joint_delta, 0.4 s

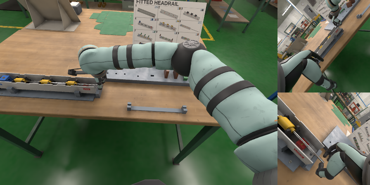R joints 95 27 -84 75 93 -94 120, 582 -11 21, -17 6 -98, 93 -34 -18, 10, tips 14 23 90, 15 56 92, 5 36 61. L joints 55 113 -50 128 110 -46 25, 423 339 132, 0 0 -100, -91 42 0, 48, tips 13 2 104, 12 -80 105, 5 -36 62. Torso joints 230. Base. Head -18 42. Camera 146 -24 466, 61 -23 -76, -30 -95 5

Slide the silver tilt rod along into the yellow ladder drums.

R533517514513544466504501t500500500i500500500m500500500 L500500500500500500500499t500500500i500500499m500500499 B500500500
